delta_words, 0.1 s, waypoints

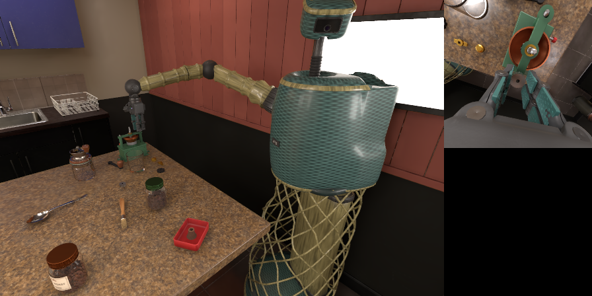R -491 466 1329, 0 100 0, -73 0 68, 27. Base. Camera 637, 0 41 91, 100 0 0

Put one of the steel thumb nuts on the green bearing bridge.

R down 2 cw 25 close 27 B500500500
